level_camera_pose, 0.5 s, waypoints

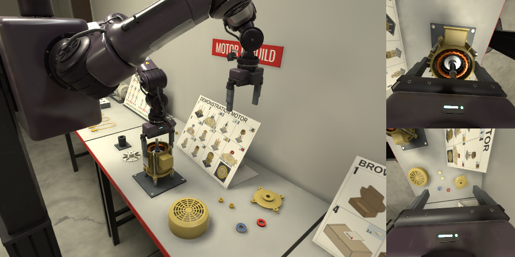R 174 263 745, 0 100 0, 83 0 56, 110. L -130 485 810, -1 100 0, -78 -1 -62, 109. Base. Camera 635, 1 43 90, 100 -2 0
R543566436500600500583500556110 L468621452499600500422499438109 B500500500

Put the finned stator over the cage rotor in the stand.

L467622452500600500422500438099
